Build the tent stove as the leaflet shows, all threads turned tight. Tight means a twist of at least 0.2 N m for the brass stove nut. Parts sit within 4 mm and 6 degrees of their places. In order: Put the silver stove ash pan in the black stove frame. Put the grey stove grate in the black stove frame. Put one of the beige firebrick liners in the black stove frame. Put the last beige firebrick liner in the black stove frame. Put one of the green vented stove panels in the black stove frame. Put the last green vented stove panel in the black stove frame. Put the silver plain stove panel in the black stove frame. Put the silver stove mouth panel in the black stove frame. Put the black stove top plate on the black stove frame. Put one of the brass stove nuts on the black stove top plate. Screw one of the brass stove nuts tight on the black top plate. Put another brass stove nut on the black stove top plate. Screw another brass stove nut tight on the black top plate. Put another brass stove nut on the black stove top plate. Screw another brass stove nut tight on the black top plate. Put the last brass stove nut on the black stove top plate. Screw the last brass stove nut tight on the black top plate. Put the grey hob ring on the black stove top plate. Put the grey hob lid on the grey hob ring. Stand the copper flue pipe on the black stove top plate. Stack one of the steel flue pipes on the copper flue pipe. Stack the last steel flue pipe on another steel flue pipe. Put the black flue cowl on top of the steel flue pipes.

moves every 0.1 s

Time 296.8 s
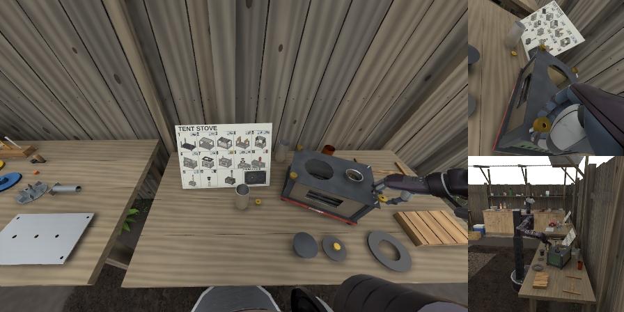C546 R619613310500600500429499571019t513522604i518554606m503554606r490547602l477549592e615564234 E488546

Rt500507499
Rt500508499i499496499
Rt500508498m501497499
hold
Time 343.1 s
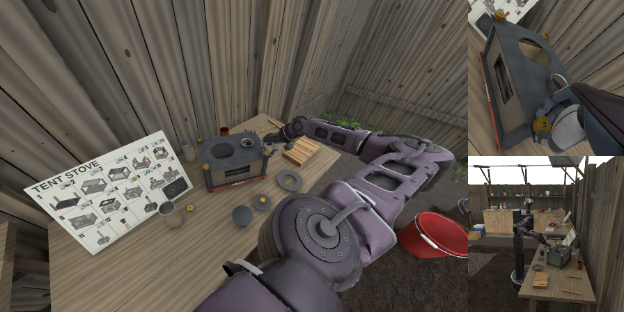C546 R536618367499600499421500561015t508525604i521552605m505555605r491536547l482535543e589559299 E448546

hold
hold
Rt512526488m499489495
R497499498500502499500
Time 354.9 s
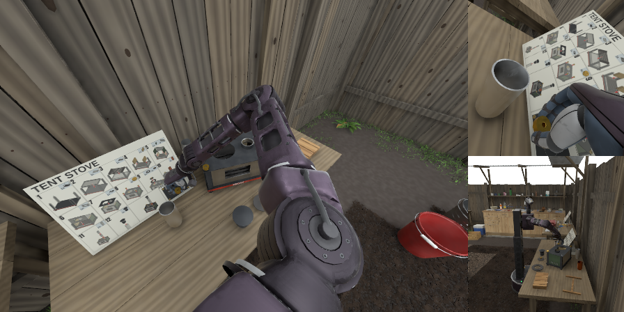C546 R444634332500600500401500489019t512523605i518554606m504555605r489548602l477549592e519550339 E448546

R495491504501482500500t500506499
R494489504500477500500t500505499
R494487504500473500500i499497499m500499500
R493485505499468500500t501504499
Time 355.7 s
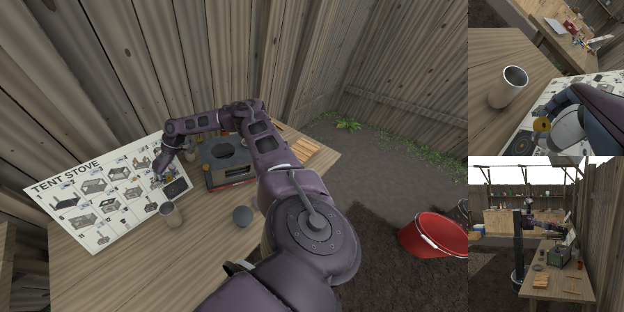C546 R437621338500600500435500424020t513522605i518555605m504555605r489548602l477549592e511558339 E448546

R487476509t501509498i500495499m500497499
R492485505500498500500
R497492502t501509498i500494499
Re498497500
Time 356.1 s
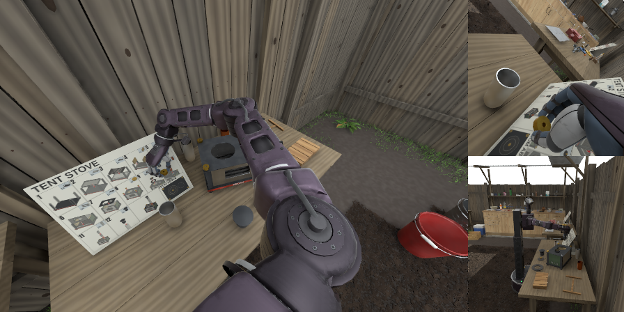C546 R434616340500600500438500421019t513523605i518554606m504555606r489548602l477549592e506556338 E448546

Rt500508498
Rt500507498i499495498
Rt500506499i499496499m500498500
Rt501505499m500498499
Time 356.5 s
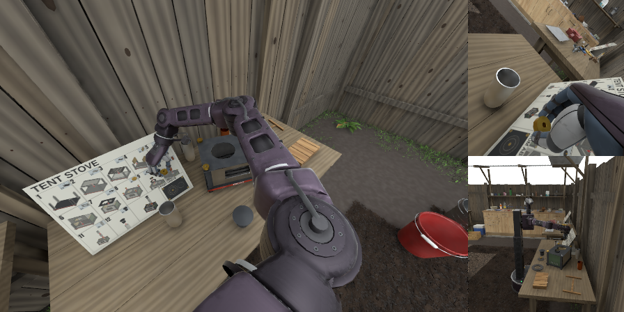C546 R434616340500600500438500422019t512523605i518554606m504555606r489548602l477549592e506555338 E448546

Rt501507499
R500500498t501506499
hold
Rt500504499i500497499
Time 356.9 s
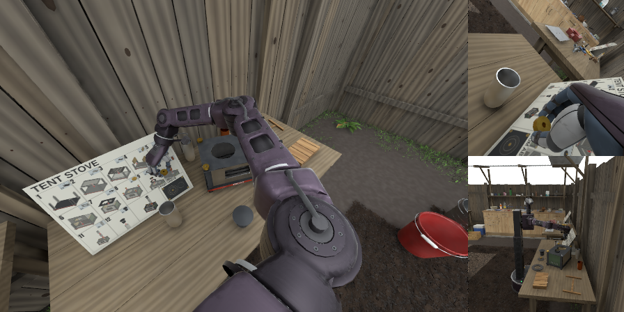C546 R434616340500600500438500422019t513523605i517555606m504555605r489548602l477549592e506555338 E448546

Rm500499500
hold
Rt500505499m500498500
R501497499t500506498i500496499e501497500
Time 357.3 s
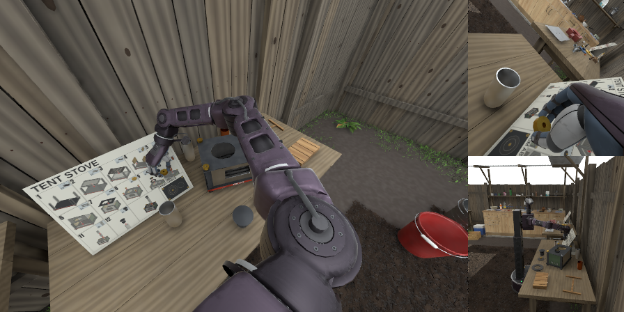C546 R434616340500600500438500422020t512522605i518555606m503555606r489548602l477549592e506555338 E448546

R501491499e501491500
R500482498m500498499e501483500
R500475498t501508499i500495499m500497499e501478500
R500471498t501510498i499494498m500496498e501474500
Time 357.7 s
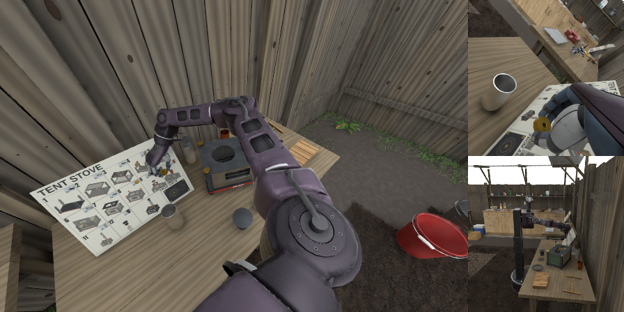C546 R434616340500600500438500422019t512523604i518554606m503555606r489548602l477549592e506556338 E448546

R500471499t501511497i499493498e501473500
R500476499t501510498e500477500
R500484499t501509498i500495499m500497499e500483499
Re499492500
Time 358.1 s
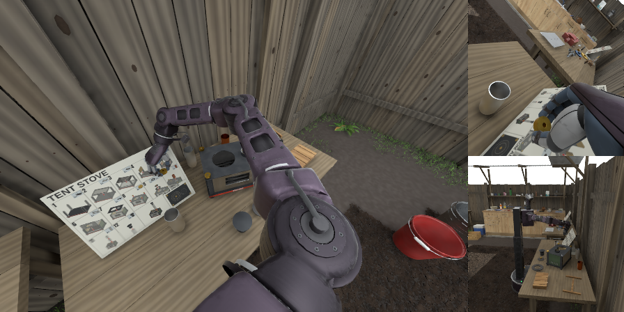C546 R434616340500600500438500422019t512523605i517554606m503555605r489548602l477549592e506556338 E448546

Rt501508498
Rt501507498m501498499e500500500
Rt500506499i500496499
hold
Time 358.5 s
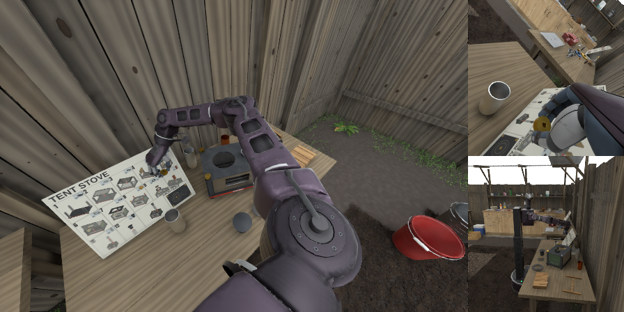C546 R434616340500600500438500422019t512523605i518554606m504555605r489548602l477549592e506555338 E448546

Rt500507499
B500497499
Rt501506499m500498500 B499489497
R501499499t501505499i499497499 B498480494
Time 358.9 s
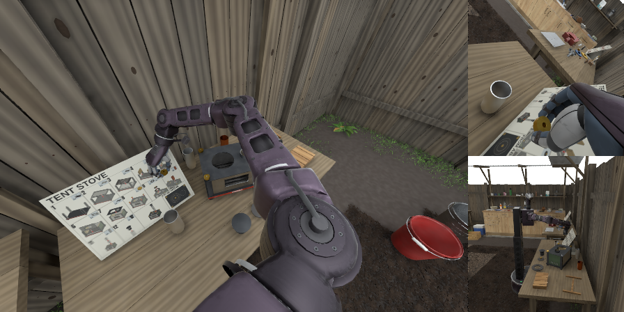C546 R434616340500600500438500422019t512523605i518554606m504555606r489548602l477549592e506555338 E448546

Rt501504499 B496471491
Rt501503499m500498499 B495463488
Ri500498499 B495455486
B494449484
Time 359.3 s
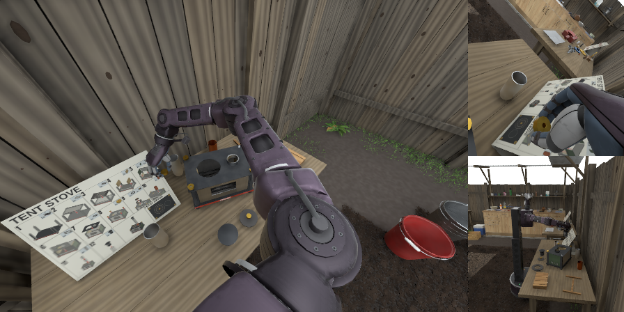C546 R434616340500600500438500422020t513522605i517554605m504555605r489548602l477549592e504555336 E448546

Rt500507498i500497499 B493445482
Rt500511497i500494499m500497499 B492442481
Rt501515496i500492498m500496499 B492440480
Rt501515496i500491498m500495499 B492437480
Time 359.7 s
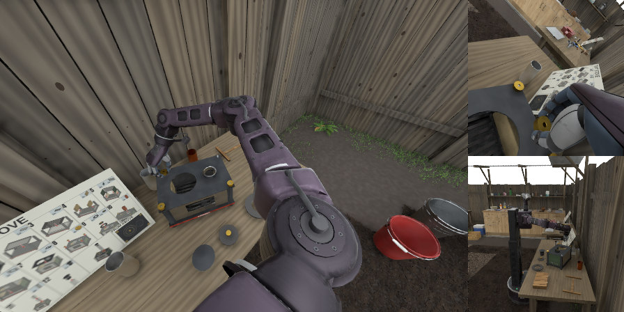C546 R434616340500600500438500422018t513524604i518554605m504555606r489548602l477549592e503555336 E448546

Rt501514496m500495498 B493439481
Rt501512497i499492498 B493441481
Rt501509498i499493498m500496499 B493444482
Rt500508498i499494498m500497499 B493449484
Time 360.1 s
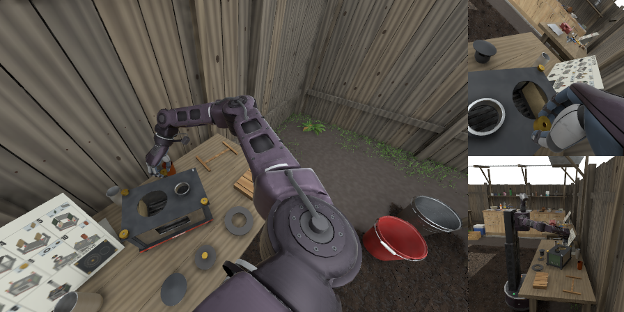C546 R434616340500600500438500422018t513524604i518554606m503555606r489548602l477549592e503555335 E448546

Rt500507498i500495498 B494455486
Rt500505499i500496499 B495462488
B497469490
Rt501508498i500495499 B498478493
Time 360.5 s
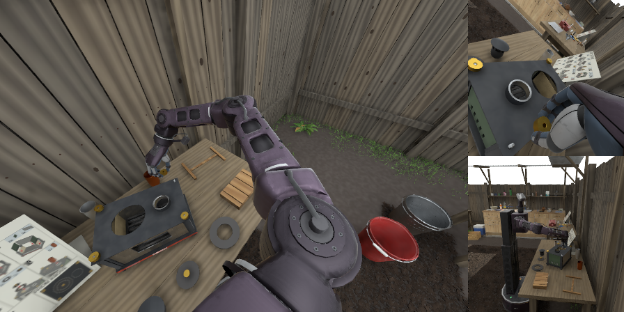C546 R434616339500600500438500422019t512523605i518554605m503555606r489548602l477549592e504555336 E448546

B499487496
Rt501508498i499496499
Ri499496499
hold
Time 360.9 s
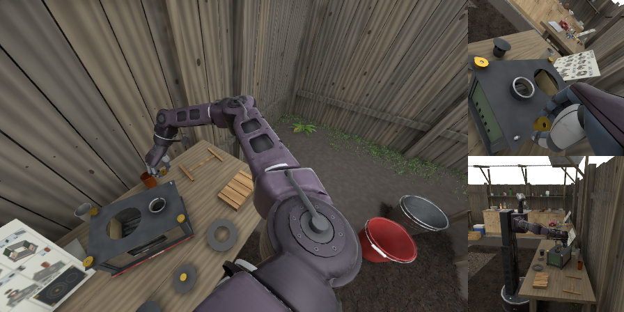C546 R434616340500600500438500422019t513523604i517554606m503555606r489548602l477549592e506555338 E448546

hold
Rt501507499
hold
hold
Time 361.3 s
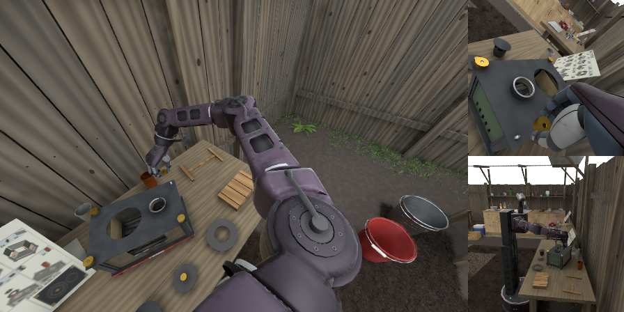C546 R434616340500600500438500422019t513523605i517554606m503555606r489548602l477549592e506555338 E448546

Rt500506498i500496499
Rt500505499i500497499m500498499
Rt500504499
Rt500505499
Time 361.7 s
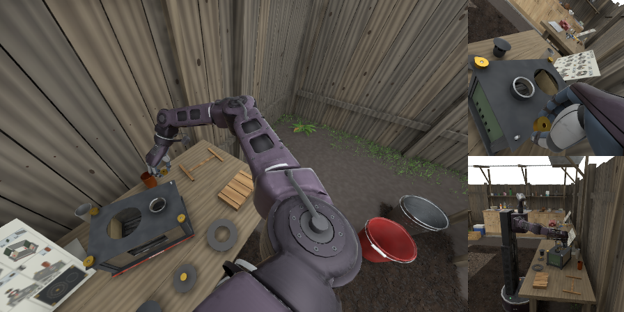C546 R434616340500600500438500422019t513522605i518554605m503555605r489548602l477549592e506555338 E448546

R501502499t500508498i500496499
R502509499t500509498i500495499m501497499
R504517499
R504523499
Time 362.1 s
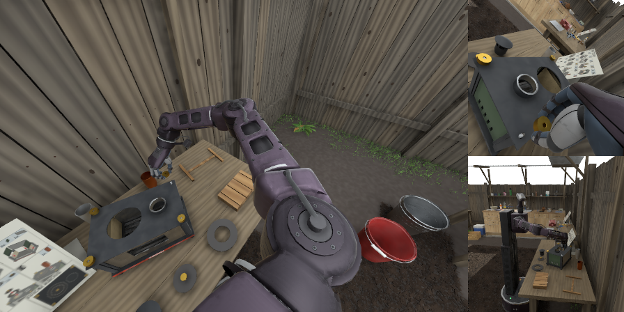C546 R435620340500600500438500422019t512523604i518554606m504555605r489548602l477549592e506557338 E448546

R504523499m500497499
R502518498t501508498
R501511498t501507498i499496499
R500505498
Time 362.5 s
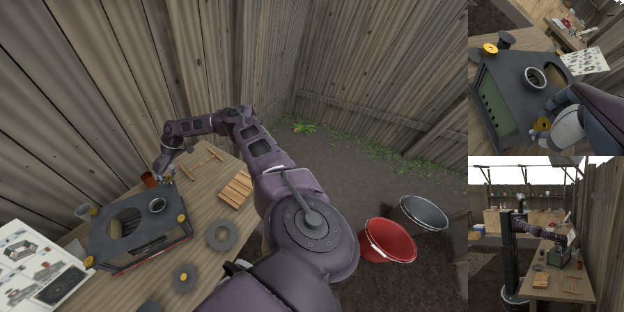C546 R436628340500600500438500422019t512523604i518554606m504555605r489548602l477549592e505561337 E448546

hold
Rt501509498i500495498
Rt501510498i500494498m500496499
Rt501511497
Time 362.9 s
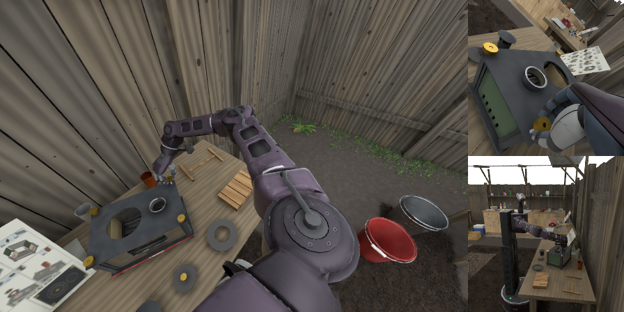C546 R436628340500600500438500422018t513523604i518554605m504555605r489548602l477549592e505562337 E448546

R501501499t501512497i500493498
R501504499500501500500
R501505499t501511497
R501504498t501510498i499494499
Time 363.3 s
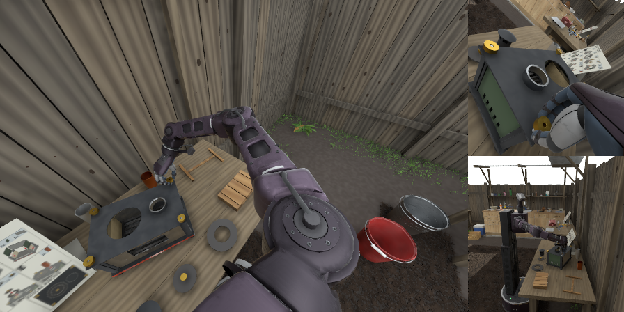C546 R436629340500600500437500422018t513524604i518554605m503555606r489548602l477549592e505562337 E448546

R500503498t501509498
R500503498
R500504499t500507498i500495498m500497499
R500505499t500505499i500496499m500498499
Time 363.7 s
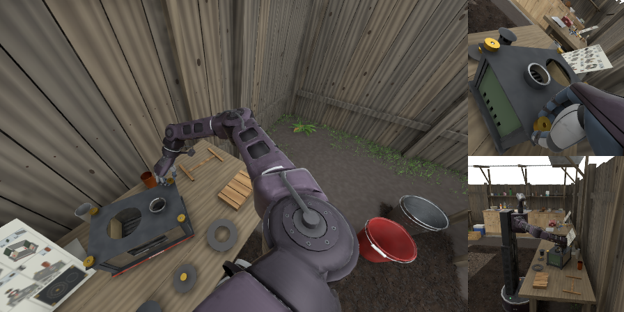C546 R436631340500600500437500422019t512523604i518554605m503555606r489548602l477549592e505563337 E448546

R500504499t500504499i500497499
R500503499t501505499
hold
Rt501507498m500497499
Rt501508498i500496499
Rt501509498
Rt501510498i499495499m501496499
R500500499t500506499i499497499m500498499
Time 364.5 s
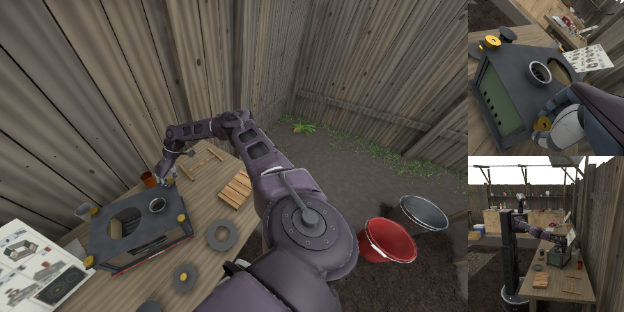C546 R436632340500600500437500422018t513523604i518554605m503555605r489548602l477549592e505564337 E448546

R500502501t500501500i500499500m500499500
R499503505t500498500i500502500m500502500r500502500l500502500
R497502510501500500500t500497500i500503500m500503500r500503500l500503500
R492501512
